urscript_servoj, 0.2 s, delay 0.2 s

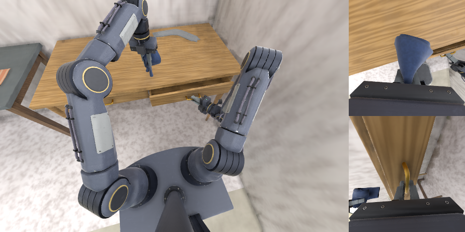R joints 23 46 -22 127 115 77 -93, 459 -260 717, 85 46 -25, -23 -10 -97, 12. L joints -29 56 6 37 -22 98 6, 571 -22 948, 0 0 -100, -43 -90 0, 13. Torso joints 349. Base. Camera 37 -18 1344, 46 -12 -88, -26 -97 0
servoj([0.4100, 0.8094, -0.3911, 2.2189, 2.0078, 1.3505, -1.6165]) # right
rq_move(227) # right
servoj([-0.5080, 0.9699, 0.0986, 0.6389, -0.3824, 1.7154, 0.1052]) # left
rq_move(225) # left
set_torso([0.349])
set_base([0.000, 0.000, 0.0000])

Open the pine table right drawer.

servoj([0.5101, 0.8102, -0.4592, 2.3649, 1.8909, 1.4637, -1.7732]) # right
rq_move(255) # right
servoj([-0.5993, 0.9549, 0.0912, 0.7363, -0.3510, 1.6638, 0.3234]) # left
rq_move(238) # left
set_base([0.000, 0.000, -0.0003])
